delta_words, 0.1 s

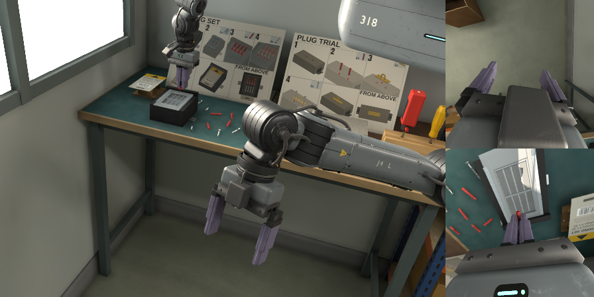R -85 556 1356, 0 100 0, -92 0 38, 7. L 70 494 532, -15 96 -23, -77 3 64, 94. Base. Camera 659, 5 51 86, 100 -10 0

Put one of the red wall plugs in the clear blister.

R left 33 down 13 near 10 ccw 5 close 3 L right 0 tipaway 0 B500500500
